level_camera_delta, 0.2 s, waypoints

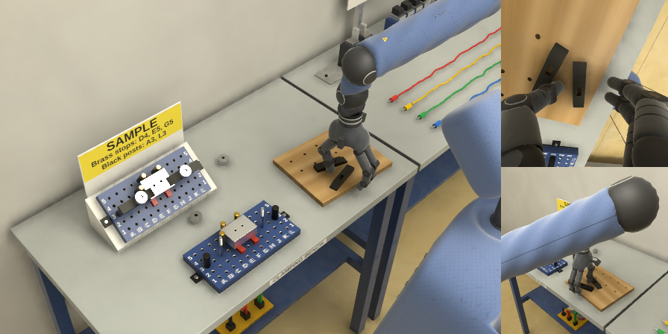R 267 1255 1272, 5 100 -4, 81 -6 -58, 76, tips 0 -49 177, 15 49 178, -15 49 178. Base. Camera 2155, 1 70 72, 100 -1 0

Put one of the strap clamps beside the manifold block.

R494501511500500500497t500503495i500496498m500496498 B500500500
